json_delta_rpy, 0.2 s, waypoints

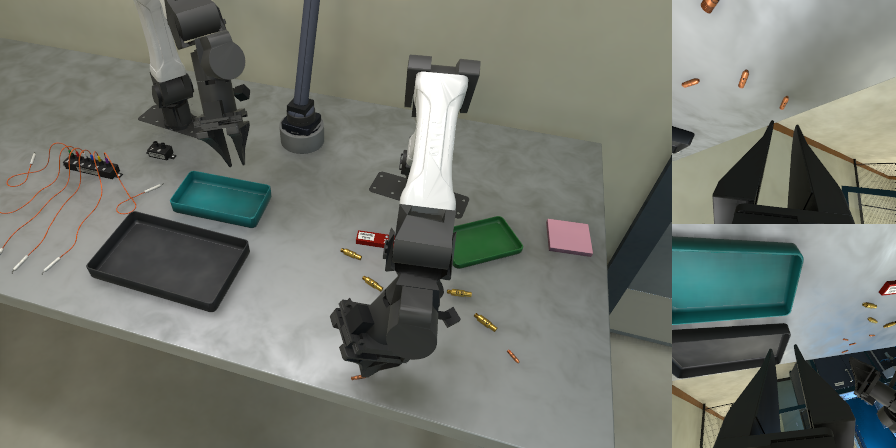R 247 -4 128, 39 34 -86, -46 88 14, 22. L 487 357 43, 35 -43 -83, 77 64 -1, 22. Camera 861 480 763, -62 -29 -73, -42 91 0

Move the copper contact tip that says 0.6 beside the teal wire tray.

{"right": {"position": {"x": -1.1, "y": -0.1, "z": -1.0}, "rotation": {"roll": -0.1, "pitch": -0.5, "yaw": 0.1}}, "left": {"position": {"x": 1.7, "y": -0.9, "z": -3.1}, "rotation": {"roll": -0.4, "pitch": -1.6, "yaw": -3.2}}}
